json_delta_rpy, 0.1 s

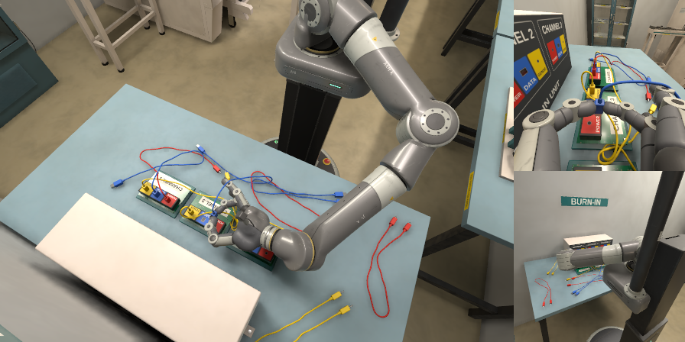R 579 -83 89, -5 -94 -34, -100 5 1, 10, tips 0 -17 158, 30 94 177, 0 16 161, -30 93 177. Base. Camera 778 136 839, -44 -20 -87, -43 90 1

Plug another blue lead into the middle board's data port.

{"arm": {"position": {"x": 3.0, "y": -8.0, "z": -1.5}, "grip": 0.00}}
